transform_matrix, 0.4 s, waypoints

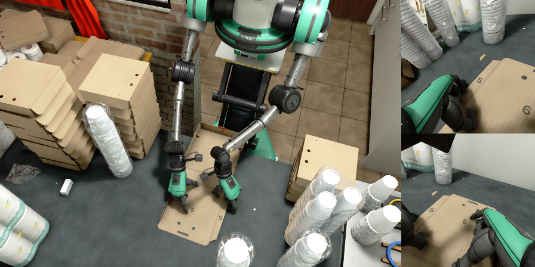R 628 -37 12, 0 42 -91, 100 2 1, 75, tips 16 -16 121, 15 105 124, 6 44 74, -10 40 66, -21 39 60. L 598 81 1, 22 -22 -95, -40 -91 12, 27, tips 16 -20 106, 16 -79 108, 6 -44 74, -10 -40 66, -21 -39 60. Base. Camera 1053 184 1192, -51 -21 -83, -35 94 -2
right matrix: -0.021 1.000 -0.002 0.628 0.905 0.020 0.424 -0.037 0.424 0.007 -0.906 0.012; gripper: 0.075; thumb: 0.016 -0.016 0.121; index: 0.015 0.105 0.124; middle: 0.006 0.044 0.074; ring: -0.010 0.040 0.066; little: -0.021 0.039 0.060
left matrix: 0.892 -0.397 0.216 0.598 -0.352 -0.910 -0.221 0.081 0.284 0.121 -0.951 0.001; gripper: 0.027; thumb: 0.016 -0.020 0.106; index: 0.016 -0.079 0.108; middle: 0.006 -0.044 0.074; ring: -0.010 -0.040 0.066; little: -0.021 -0.039 0.060
base: 0.000 0.000 0.000

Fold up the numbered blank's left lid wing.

right matrix: -0.008 1.000 -0.016 0.623 0.908 0.014 0.418 -0.037 0.418 -0.011 -0.908 -0.010; gripper: 0.060; thumb: 0.011 -0.005 0.123; index: 0.013 0.091 0.127; ring: -0.010 0.040 0.065
left matrix: 0.891 -0.402 0.209 0.600 -0.355 -0.906 -0.230 0.075 0.282 0.130 -0.951 0.001; gripper: 0.012; index: 0.017 -0.069 0.108; middle: 0.006 -0.044 0.073; ring: -0.010 -0.041 0.066
base: 0.000 0.000 -0.001
